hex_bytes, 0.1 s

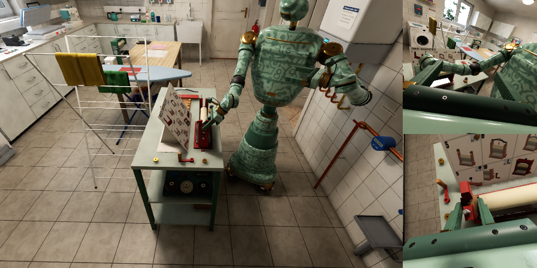R 35 658 870, -61 79 1, 1 0 100, 32. L 435 340 862, -75 7 66, 65 -9 75, 110. Base. Camera 834, 1 64 77, 100 -2 0

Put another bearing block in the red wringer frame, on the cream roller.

800800800800800800790800800800800800800000800800800
